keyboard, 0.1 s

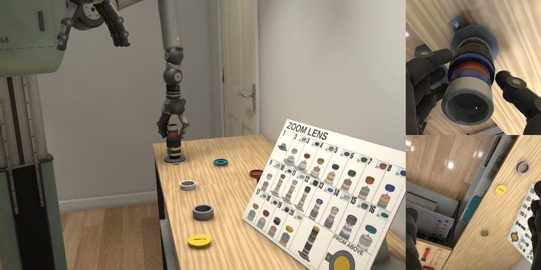R -255 14 1001, 0 100 0, 77 0 64, 126, tips 0 -75 145, 23 74 147, 0 74 147, -23 74 147. L -135 402 1656, -4 100 2, 88 5 -48, 57, tips 0 35 145, 23 -31 146, 0 -40 147, -23 -34 147. Base. Camera 1363, -1 24 97, 100 5 0

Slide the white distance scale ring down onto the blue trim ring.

L> z6 middle 0 1 0 ring 0 1 0
